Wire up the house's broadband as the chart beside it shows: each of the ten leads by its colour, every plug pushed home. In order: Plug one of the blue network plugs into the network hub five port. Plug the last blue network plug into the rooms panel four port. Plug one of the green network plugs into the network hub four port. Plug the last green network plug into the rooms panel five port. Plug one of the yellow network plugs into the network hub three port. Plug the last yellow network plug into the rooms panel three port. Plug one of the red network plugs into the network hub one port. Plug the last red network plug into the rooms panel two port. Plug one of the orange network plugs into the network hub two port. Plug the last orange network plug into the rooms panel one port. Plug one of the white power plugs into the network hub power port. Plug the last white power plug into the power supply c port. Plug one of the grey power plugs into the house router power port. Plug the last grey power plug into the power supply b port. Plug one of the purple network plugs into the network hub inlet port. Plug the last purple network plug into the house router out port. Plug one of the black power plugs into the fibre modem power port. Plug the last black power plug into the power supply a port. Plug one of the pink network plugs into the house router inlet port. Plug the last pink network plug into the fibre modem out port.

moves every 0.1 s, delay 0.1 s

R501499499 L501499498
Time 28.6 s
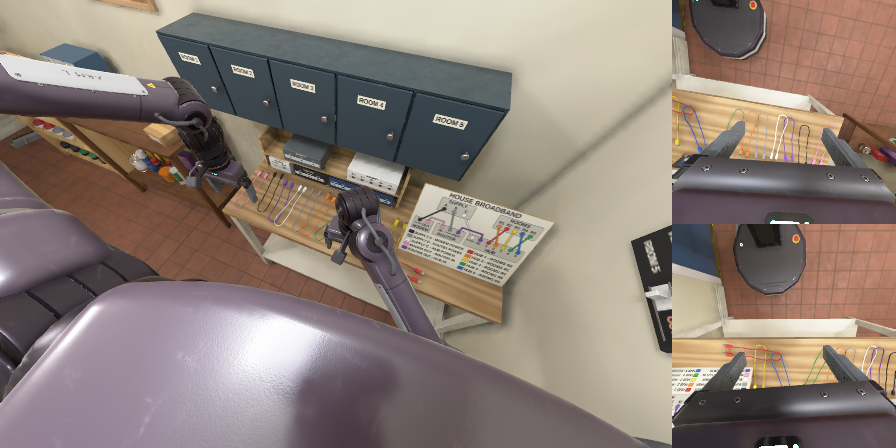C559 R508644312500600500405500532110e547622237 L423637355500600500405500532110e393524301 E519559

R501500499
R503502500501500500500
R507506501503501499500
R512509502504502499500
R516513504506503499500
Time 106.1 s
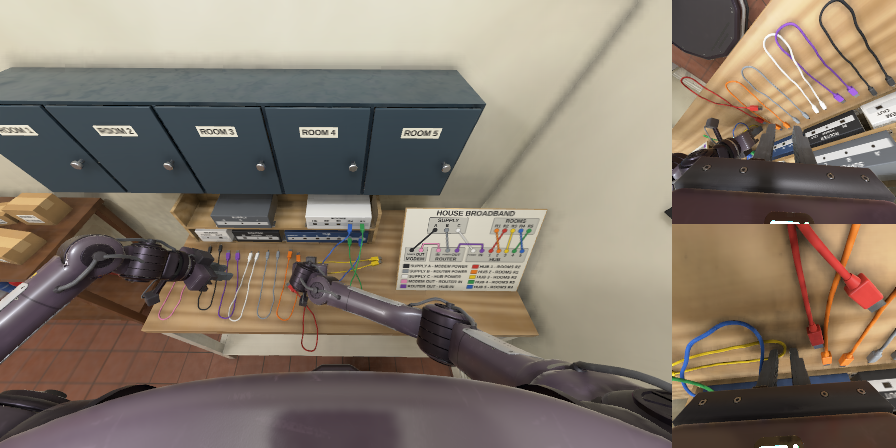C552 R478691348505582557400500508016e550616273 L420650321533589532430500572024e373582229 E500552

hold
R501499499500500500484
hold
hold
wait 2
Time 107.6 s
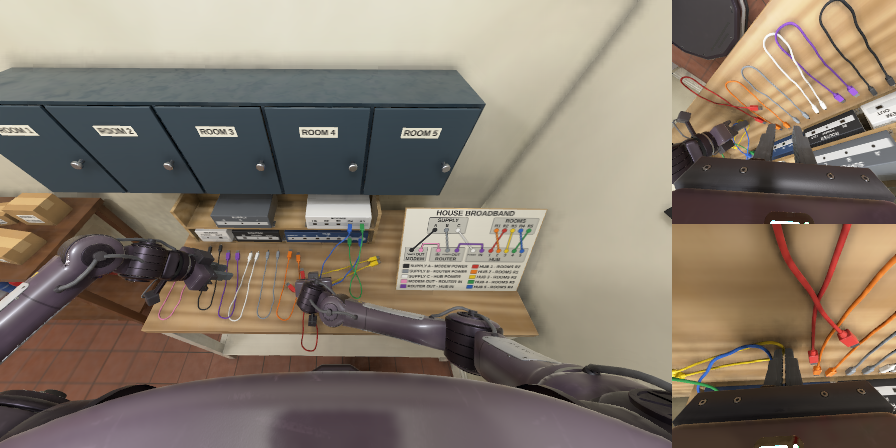C552 R480690331494582557401500489003e562618270 L420650321533589532430500572024e373582230 E500552

R516500465500484500500e537492496
R518500465500483500500
R521500468500483500500
R524500469500483500500
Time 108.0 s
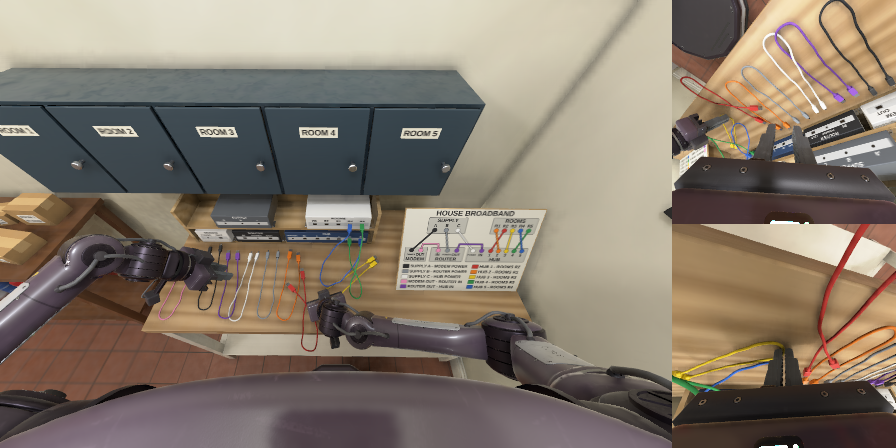C552 R487691316480582554406500465003e579615268 L420650321533589532430500572024e373582230 E500552

R526500470500484500500
R527500472500484500500
R529500474500484500500e534478495
R531500476500484501500e533475495
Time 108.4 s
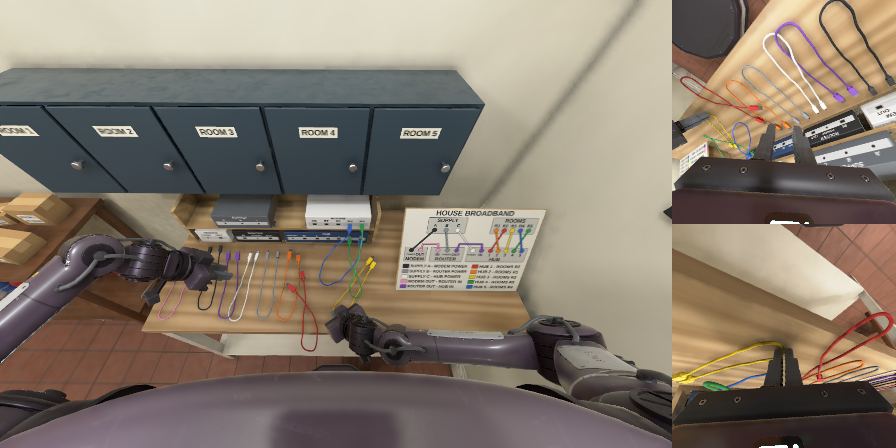C552 R498691304467582547418500443003e595608264 L420650321533589532430500572024e373582230 E500552

R533500478500485500500e531474493
R534500480500486500500
R534499482500486500500
R535500482500487500500
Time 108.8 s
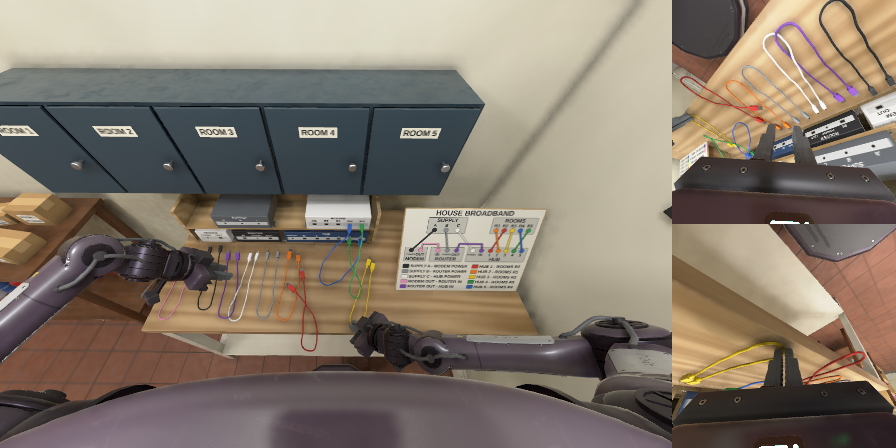C552 R513691295457582539433500426003e608597261 L420650321533589532430500572024e373582230 E500552

R534500483500488500500
R532499482500489501500
R531499481500490501500
R528500479500492500500
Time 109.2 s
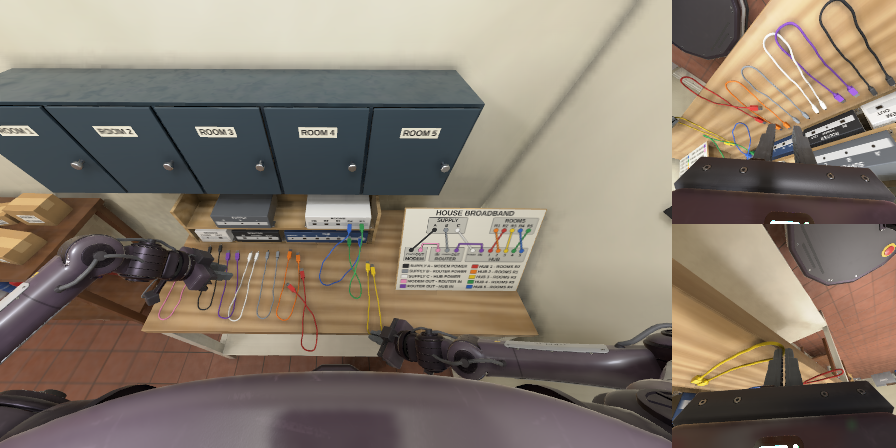C552 R527690287451582530447500415003e618586255 L419650321533589532430500572024e372582230 E500552

R522501481500494500500
R517502485500495500500
R511502491500497500500
R506502495500498500500
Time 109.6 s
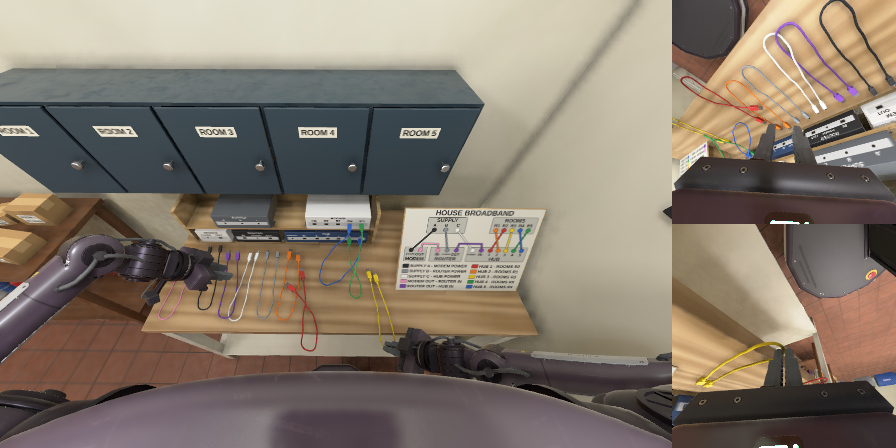C552 R536691280448582526455500411003e622579250 L419650322533589532430500572024e372582230 E500552

R503502498
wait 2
R500499499
R500499499500500500514
hold
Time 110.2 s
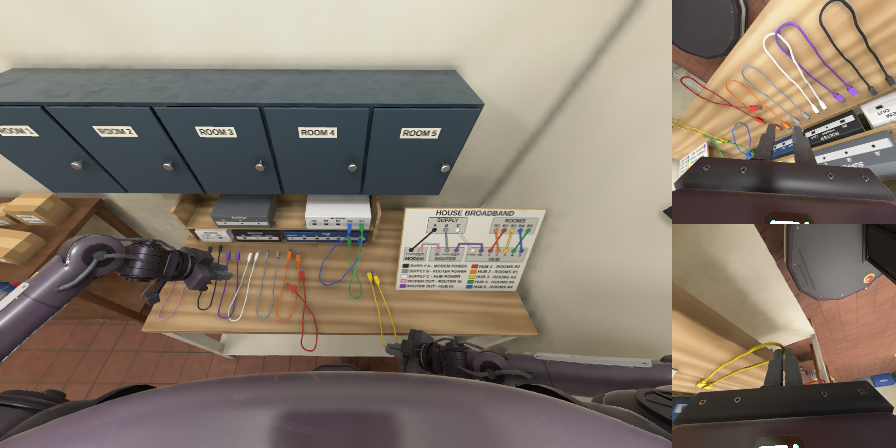C552 R537692279448582525456499410003e623579250 L419650322533589532430500571024e372582230 E500552

hold
hold
hold
hold
hold
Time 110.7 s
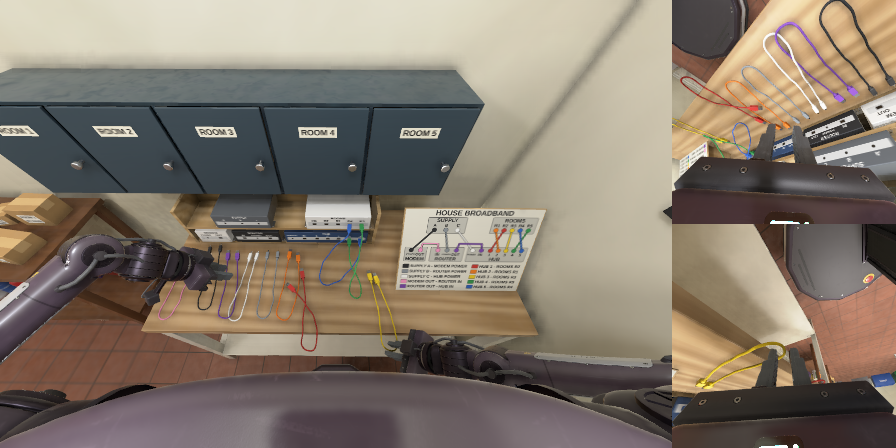C552 R537692279448582525456499410017e623579250 L419650322533589532430500571024e372582230 E500552

hold
hold
hold
R499500499
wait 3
R508488496
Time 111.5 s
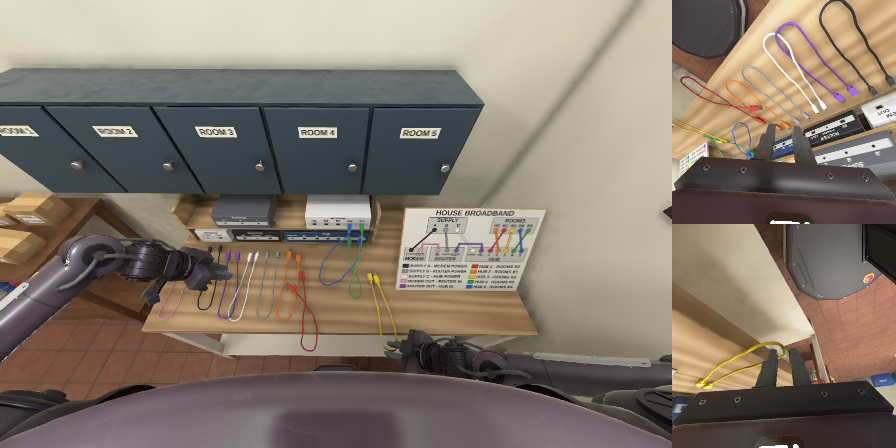C552 R537692279448582525456499410017e622579250 L419650322533589532430500571024e372582230 E500552

R515476494501501500500
R514475498501503501500
R508480505501506501505
R502485516501510502500
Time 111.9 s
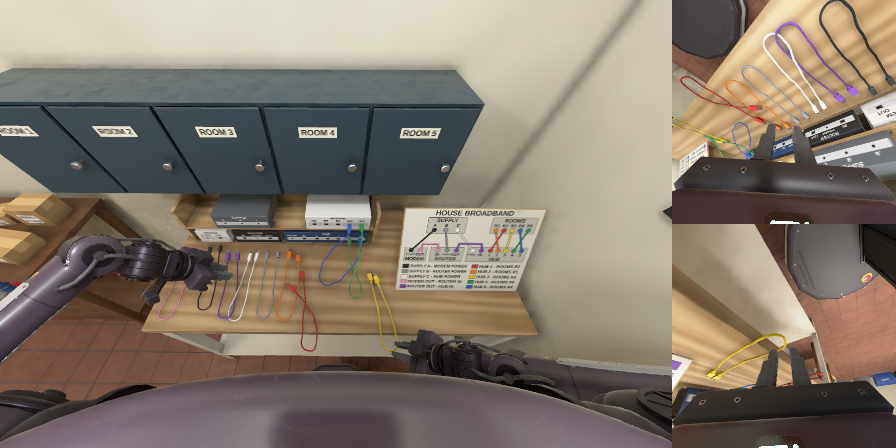C552 R541684278448581526454500411017e626571245 L419650322533589532430500572024e372582230 E500552

R497490524502514503500
R493494529502516503500
R490496532503517503500e494515512
R490496533503518502500e493517513
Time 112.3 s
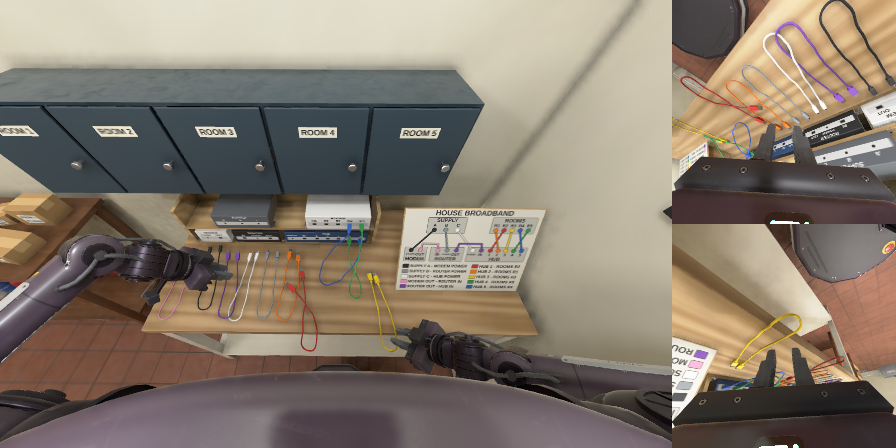C552 R540679288452579538438500421022e626571245 L419650322533589532430500571024e372582230 E500552

R491496533503518502500e492518512
R491496532504518503500e490520513
R491496533504518502500
R491496533504518502500
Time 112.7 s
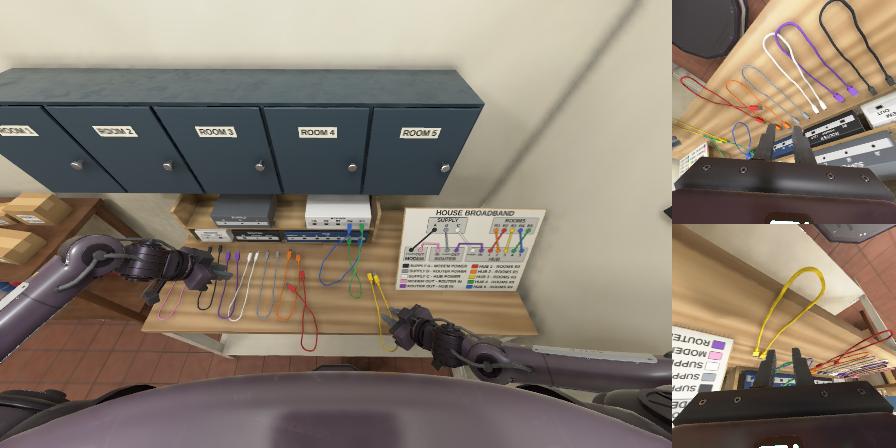C552 R536678303461575554419500441022e622579251 L419650322533589532430500571024e372582230 E500552

R491496533504518502500
R491496532504518501500
R491496531504518501500
R493496527503516501500
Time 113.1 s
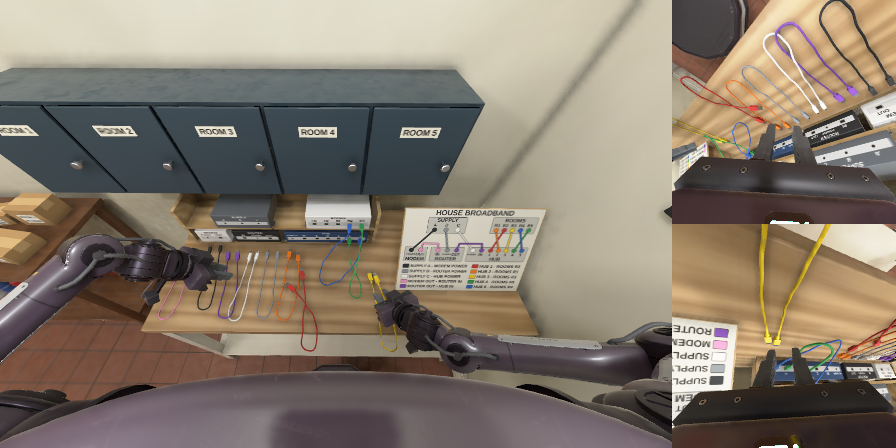C552 R532676318476571567406501465022e616589256 L419650321533589532430500571024e372582230 E500552

R495496523503513501500
R496497517503510501500e486511511
R498499510502506500500
R499499505501503500500
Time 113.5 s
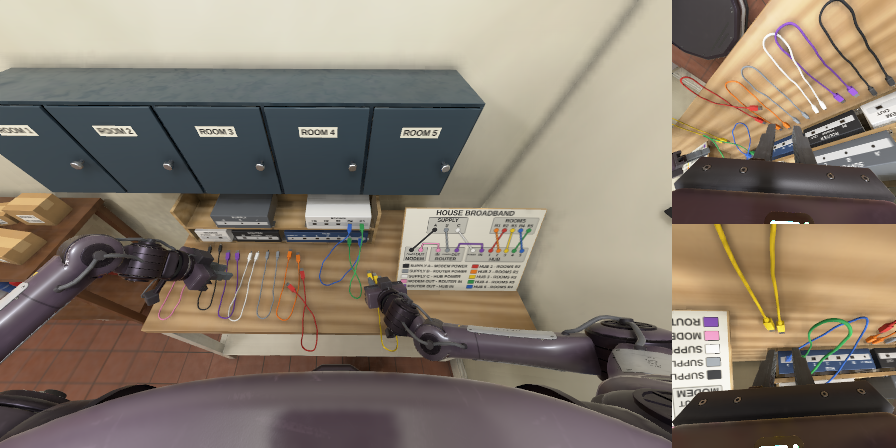C552 R529675329490567573401500486022e607598262 L420650321533589532430500572024e373582230 E500552

hold
hold
hold
R502512498500499500490
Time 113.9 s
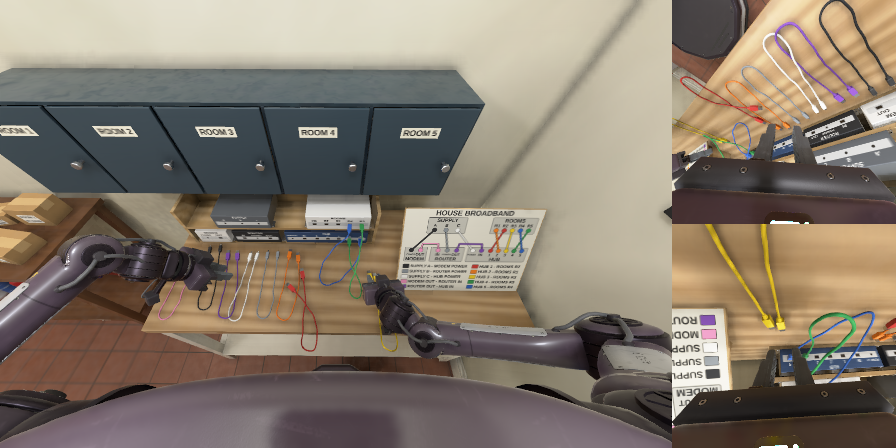C552 R529675330491567574401500488022e607598262 L420650321533589532430500571024e373582230 E500552

R502524497500497500500
R502527496
R502524497500498500500
R501519497
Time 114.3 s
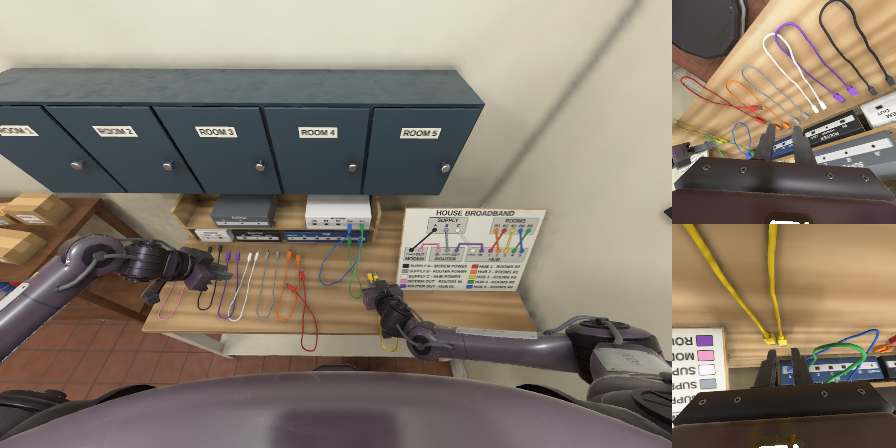C552 R529685329489567574401500485013e605600262 L420650321533589532430500571024e373582230 E500552

R501515498
R501510499
R501506499
hold
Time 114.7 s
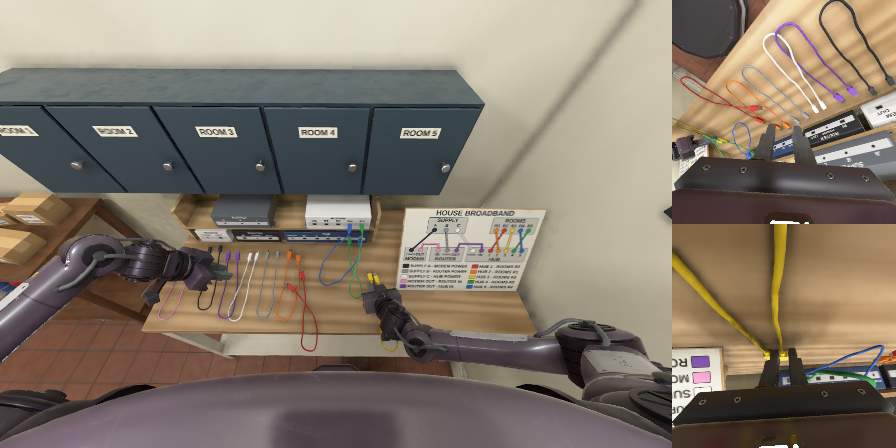C552 R530691329489567573401500484012e602603261 L420650321533589532430500571024e373582230 E500552

R501500499500500500526
R502500499
R503500500
hold
hold
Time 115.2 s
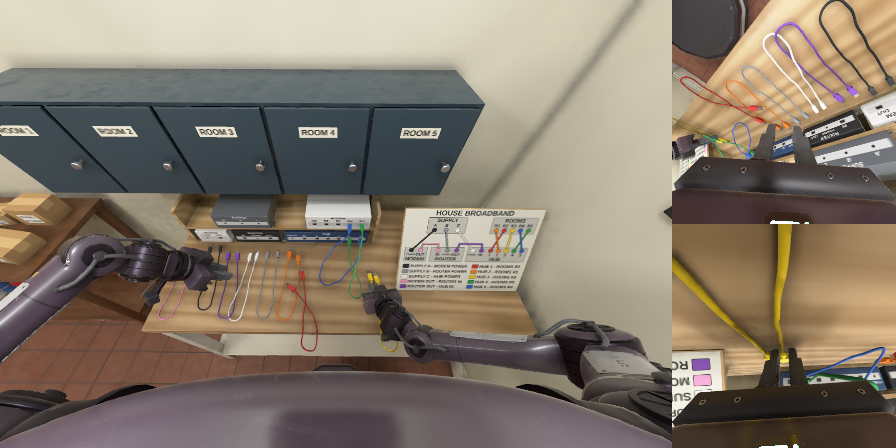C552 R530691329489567573401500484012e602603261 L420650321533589532430500571024e373582230 E500552

hold
R501499499500500500487
hold
hold
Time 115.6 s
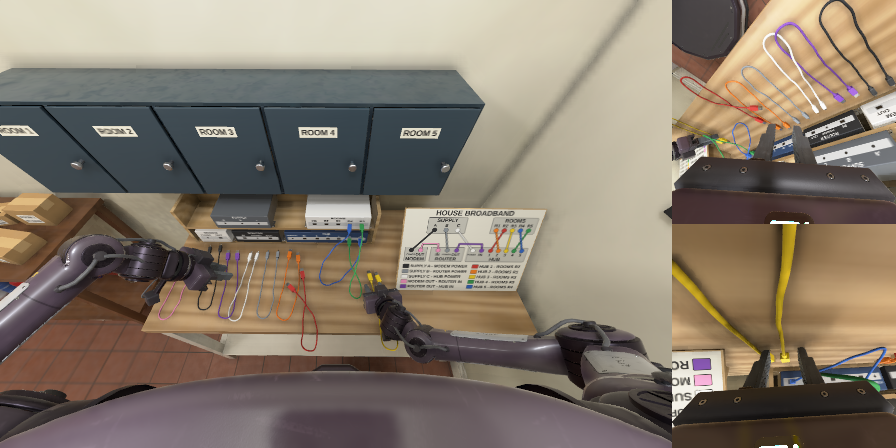C552 R530691329489567573401500484038e602603261 L420650321533589532430500571024e373582230 E500552

hold
hold
R500500500
R499500504
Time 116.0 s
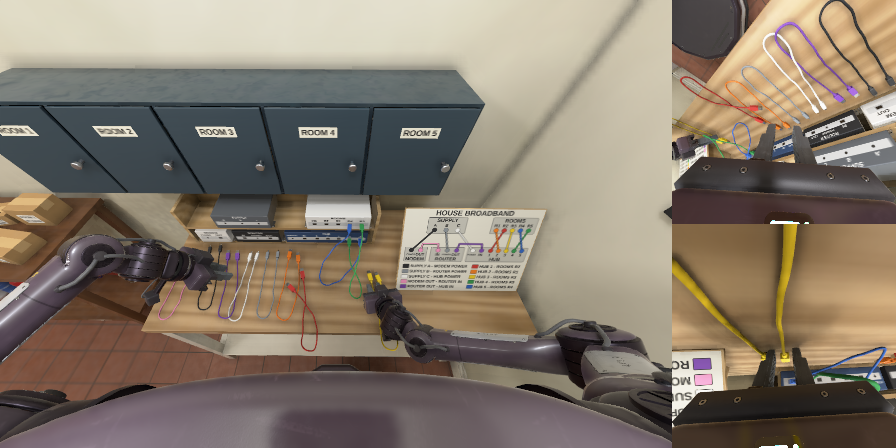C552 R530691329489567573401500484023e603603261 L420650321533589532430500571024e373582230 E500552

R499499509e498499507
R499499512
R498499512
R498499510
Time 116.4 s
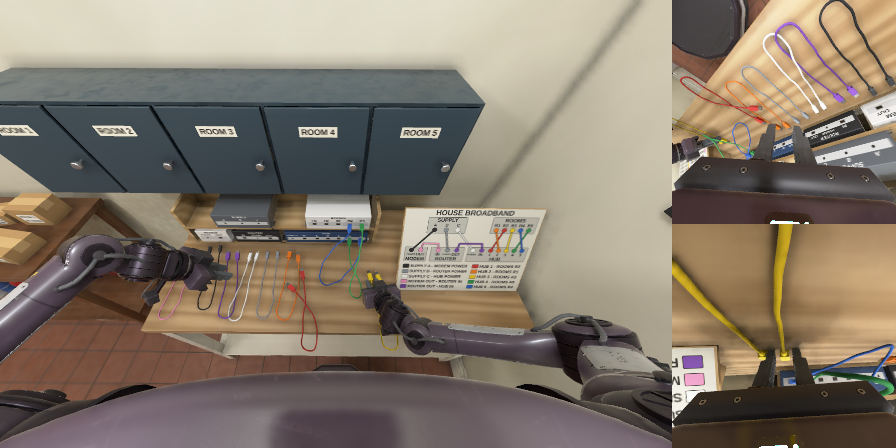C552 R530691333489567573401501484023e602603263 L420650321533589532430500571024e373582230 E500552

R499499508
R500499504
hold
hold
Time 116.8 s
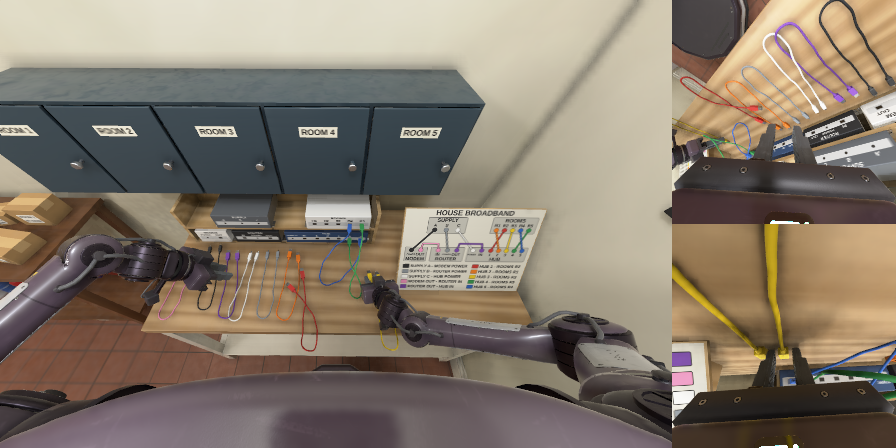C552 R529691336489567573401500484023e601603264 L420650321533589532430500572024e373582230 E500552

R501500499500500500477
hold
hold
hold
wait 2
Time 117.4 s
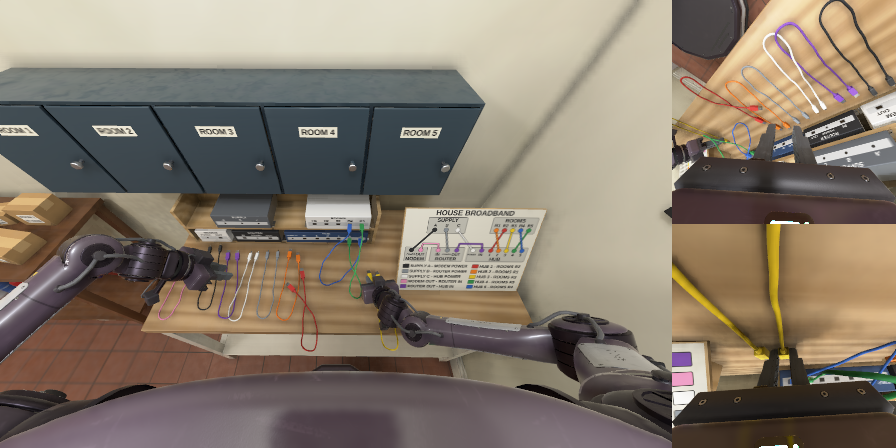C552 R529691336489567573401500484014e601603264 L420650321533589532430500572024e373582230 E500552

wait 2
R500485497
R498470494
R496466487500501501500
R493468479e508492499
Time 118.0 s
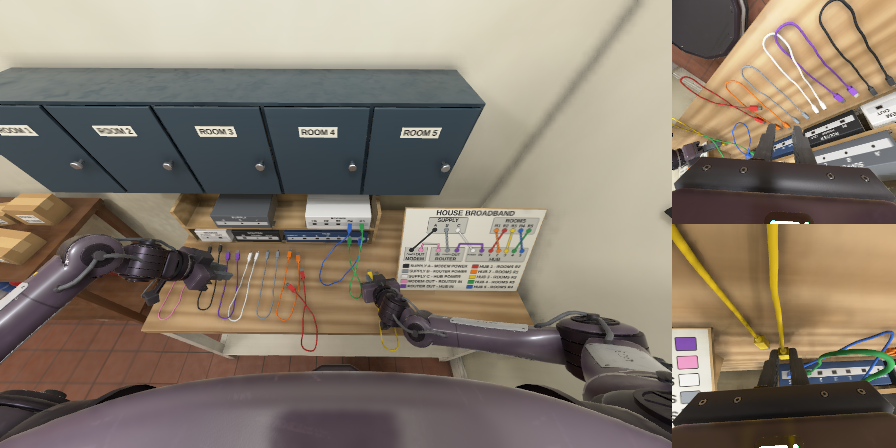C552 R528685335489567573401500484014e603601263 L420650321533589532430500572024e373582229 E500552

R489469472501502500500e503496501
R486469470501503500500
R482469476500504500500
R479469487500504500500
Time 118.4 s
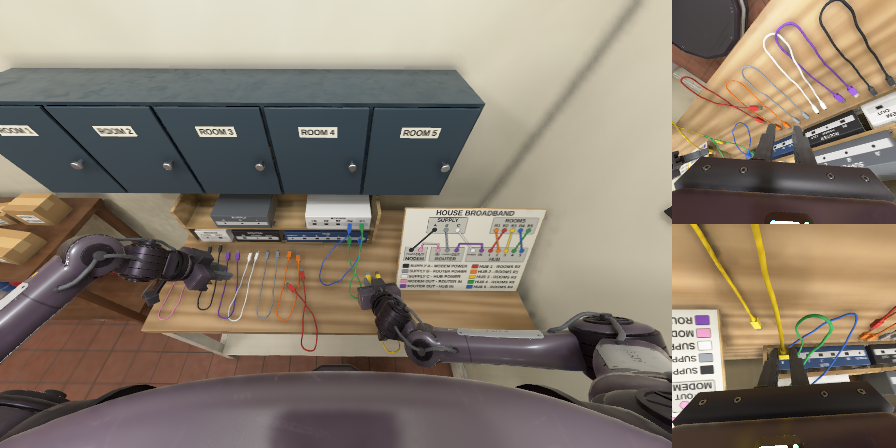C552 R524671324490567574401500487014e605599263 L420650321533589532430500572024e372582230 E500552

R476470501500505499500
R474471513500505499500e467509529
R474474523500505500500
R476479531500504500500
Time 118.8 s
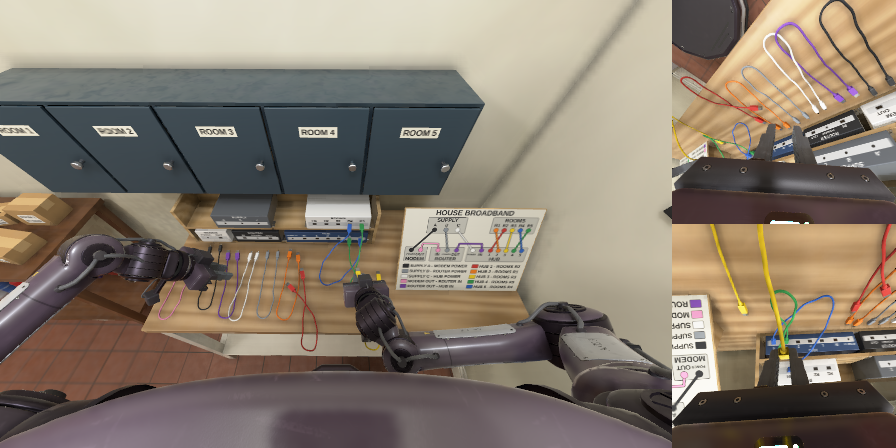C552 R513658324495567574400500493014e595604271 L420650322533589532430500571024e373582230 E500552

R480485538500503500500
R485491542501503501500
R489497544501502501500
R491503543500502501500
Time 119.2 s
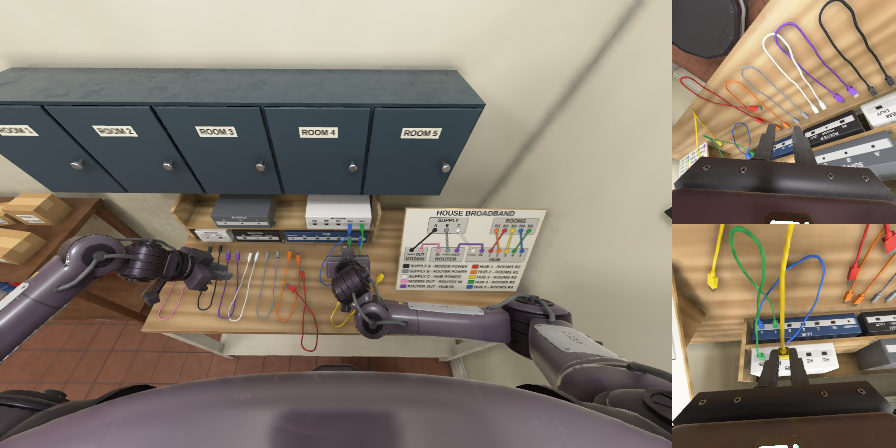C552 R504651340500567574400500499014e585609273 L420650321533589532430500571024e373582229 E500552

R494510535
R496518526
R498526515501500500500
R499532507
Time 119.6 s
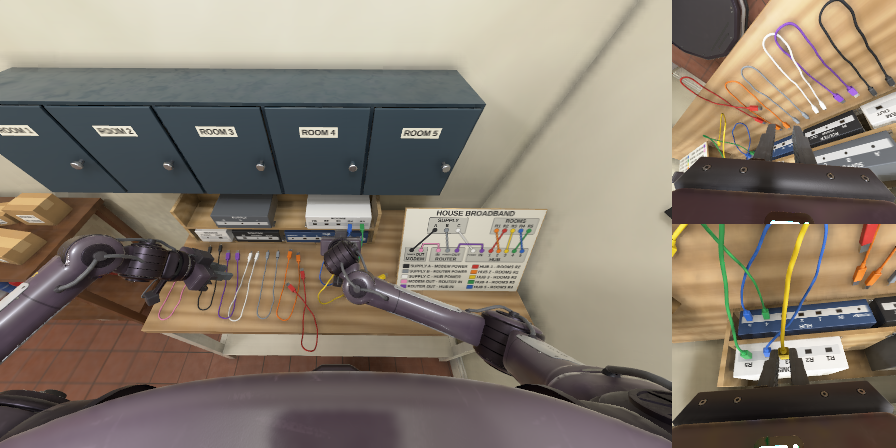C552 R501655356501568574400500502014e575616269 L420650321533589532430500571024e373582229 E500552

R500535503
R501536501
R501534502
R501529504
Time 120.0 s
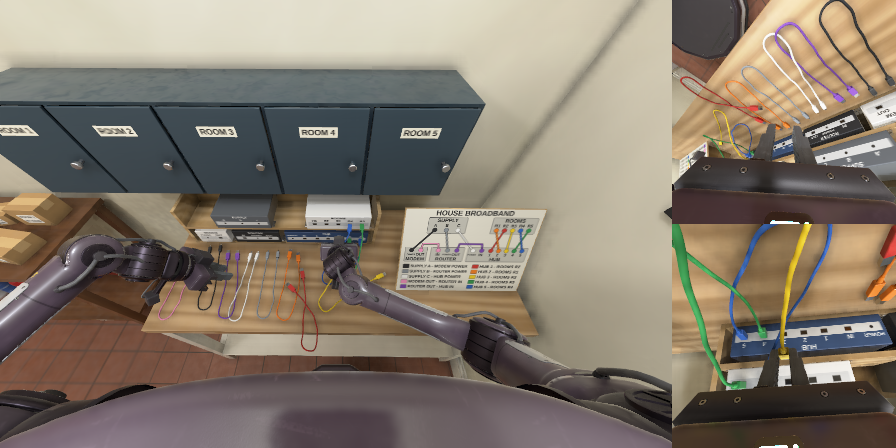C552 R501671359501567574400500502014e570618267 L420650321533589532430500571024e373582230 E500552

R501523505
R501516506e492500504
R502509505
R501504504
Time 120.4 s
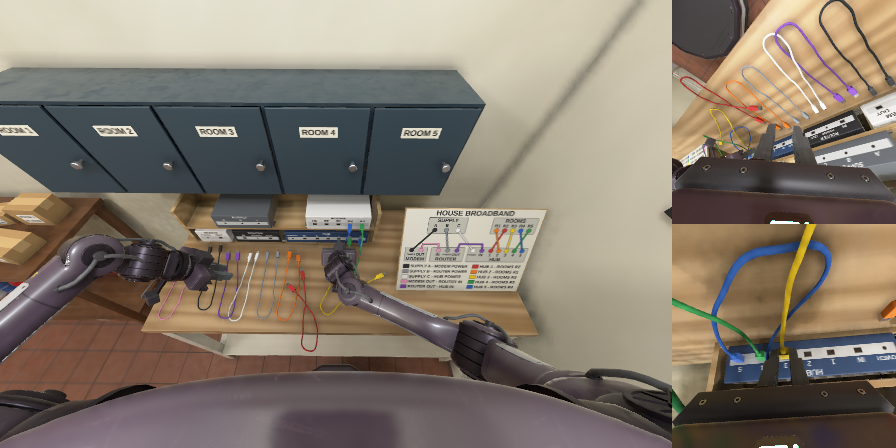C552 R501681362501567574400500502014e566619267 L420650321533589532430500571024e373582230 E500552

hold
hold
hold
hold
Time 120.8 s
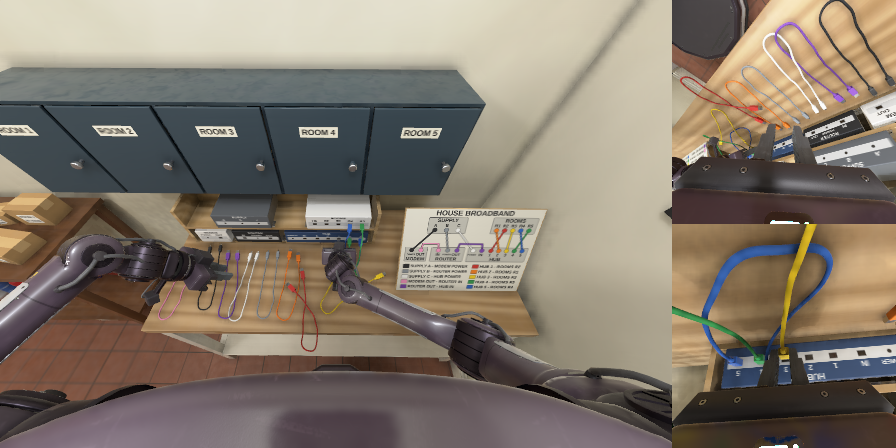C552 R501682363501567574400500502014e565619267 L420650321533589532430500572024e373582229 E500552

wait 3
R502499500
hold
R501499499
hold
hold
R500499502499500500500
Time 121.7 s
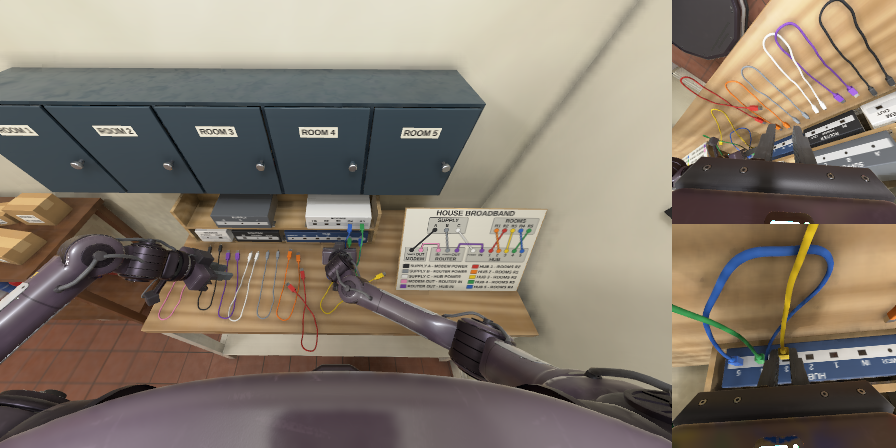C552 R501682363501567574400500502014e565619267 L420650321533589532430500571024e373582229 E500552

R500499504
R500498506
R501499507
R501499507
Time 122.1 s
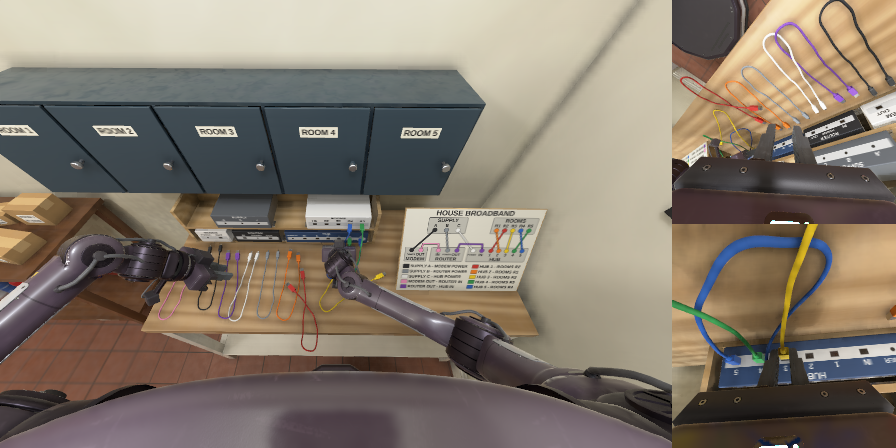C552 R501682365501568574400500502014e564619268 L420650321533589532430500571024e373582229 E500552

R501499507
R501499509
R501499510
R501499510
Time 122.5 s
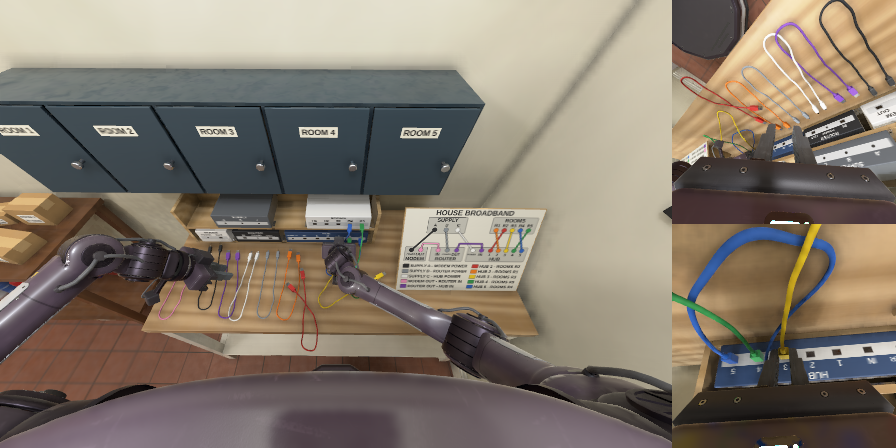C552 R501682368501568573400500502014e563619270 L420650322533589532430500571024e373582230 E500552

R501499511
hold
R501499508
R501499507
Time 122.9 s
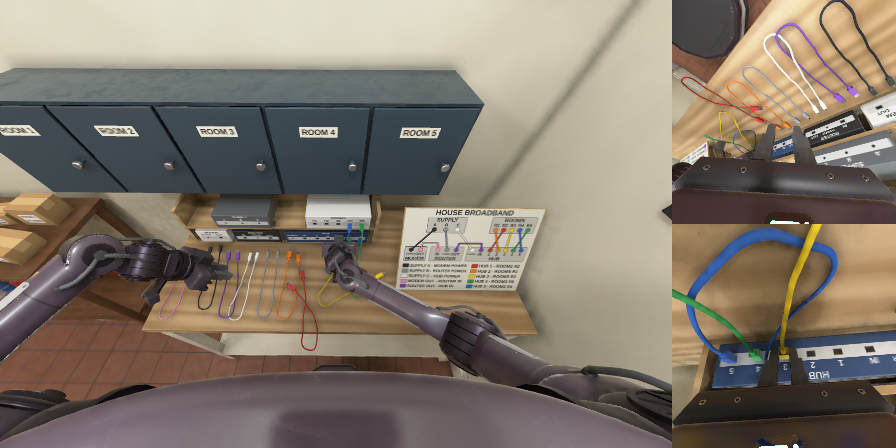C552 R501682370502569573400500502014e562618271 L420650322533589532430500572024e373582231 E500552

R501499505
hold
hold
hold
R501499502500500500500
